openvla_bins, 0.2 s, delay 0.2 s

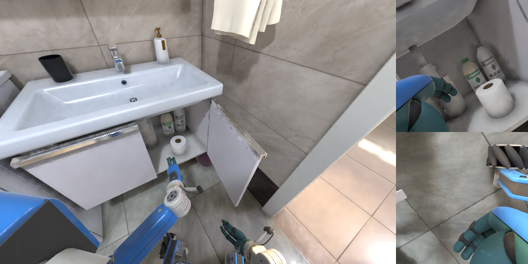R 120 419 634, -65 -39 65, 8 82 56, 29, tips 15 25 124, 21 69 125, 4 69 125. L -98 200 697, 2 29 96, 44 86 -27, 96, tips 15 25 116, 21 -119 116, 4 -119 118. Base. Head 10 43. Camera 1068, 0 -73 -68

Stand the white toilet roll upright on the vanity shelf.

128 128 128 128 128 128 78 128 128 128 128 128 128 128 128 128 128 128 128 128 128 128 255 128 128 128 128 128 128 128 128 128 128 128 128 128 128
